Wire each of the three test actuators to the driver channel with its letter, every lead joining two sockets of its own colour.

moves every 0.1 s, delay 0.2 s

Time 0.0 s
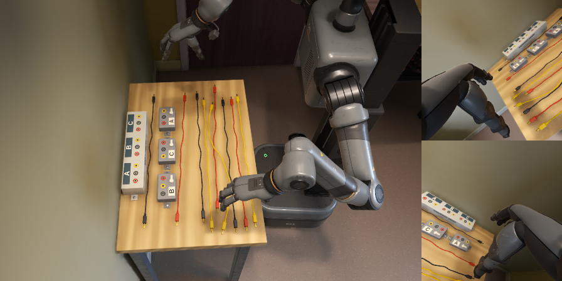C557 R476712465500600500400500504096t517487622i529606624m506607625r482607621e527678548 L524733350499600500600501497096t517513622i529394623m506393625r482393621e613745359

hold
Lm500502500
Lm500519499r501511501
Lm500544486r504542495
Li500501500m500556464r505564468
Lm500544457r504554450
Lm500521467r502527455
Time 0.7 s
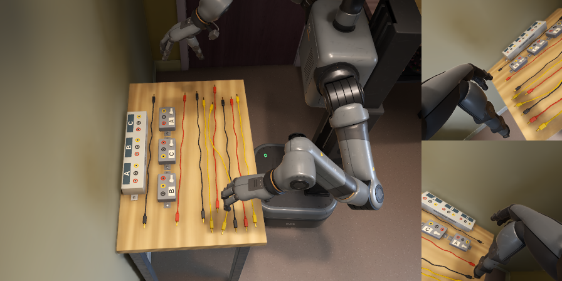C557 R476712465500600500400500504096t517487622i529606624m506607625r482607621e527678548 L524733350499600500600501497081t517513622i529394624m506435612r486434616e613745359

hold
Lm500502493r500501492
Lm500500495r500500495
Rm500498500 Lr500499496
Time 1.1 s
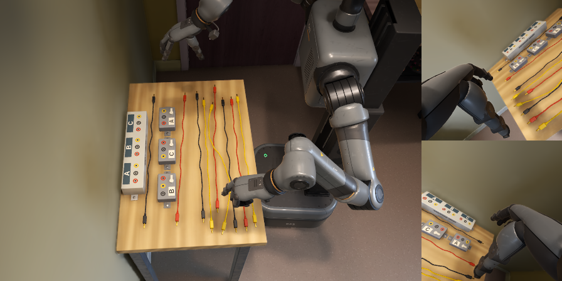C557 R476712465500600500400500504096t517487622i529606624m506607625r482607621e527678548 L524733350499600500600501497071t517513622i529395624m506456579r487460571e613745359

Rm500481499r501490501
Rm500456486r504458495
Ri500499500m500444464r505436468
Rm500456457r504446448
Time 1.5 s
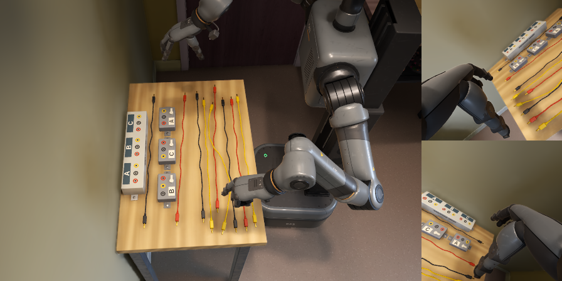C557 R476712465500600500400500504096t517487622i529606624m506596624r483601622e527678548 L524733350499600500600501497071t517513622i529395623m506456575r487460567e613745359

Rm500479467r501474452
Rr500495474
Rm500498493r500500492
Rm500500495r500500497
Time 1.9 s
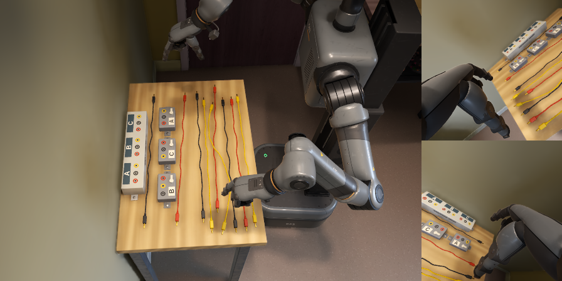C557 R476712465500600500400500504071t517487622i529605624m506544581r487540572e527678548 L524733350499600500600501497071t517513622i529395623m506456575r487460567e613745359

hold
R501502499498501499500
R503504498495502497500
R505507497491503495500
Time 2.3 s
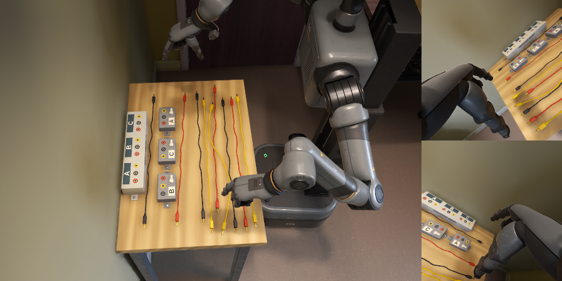C557 R476712465501600499400501505071t517487622i529605624m506544575r487540567e526679548 L524733350499600500600501497071t517513622i529395623m506456575r487460567e613745359

R507509495488505493500e501508509
R509511494485507491500e502508511
R511512493482509489500e502512513
R513511492478512486500e502516514
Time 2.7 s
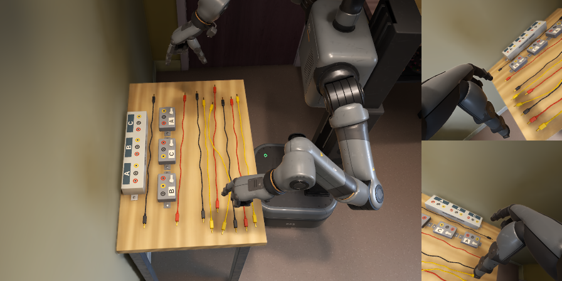C557 R480716462510598482401512511071t517487622i529605624m506544575r487540567e527682552 L524733350499600500600501497071t517513622i529395623m506456575r487460567e613745359

R514510491476514483500e503518516
R515508492474516480500e505519518
R515505493473520477500e507520520
R514501494471523473500e508522519
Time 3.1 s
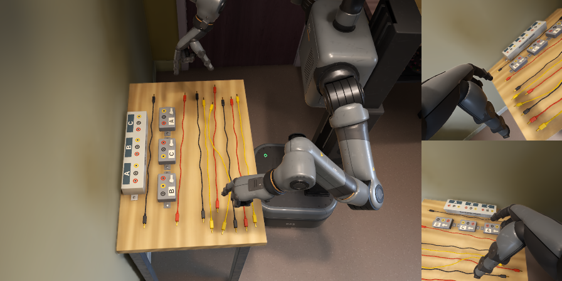C557 R486720457525580446412543521071t517487622i529605624m506544575r487540567e528689559 L524733350499600500600501497071t517513622i529395623m506456575r487460567e613745359

R512496495470525469500e510526521
R509492497469527465500e512527522
R505487500468529461500e514524521
R500482503467530458500e517525521
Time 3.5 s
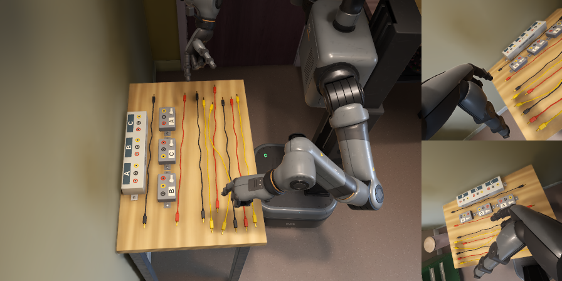C557 R492717453524534409452585520071t517487622i529605624m506544575r487540567e532700568 L524733350499600500600501497071t517513622i529395623m506456575r487460567e613745359

R494475505464531454500e519525521
R486468508461532451500e518525517
R477463513459531450500e517525514
R472461518458529453500e515523510
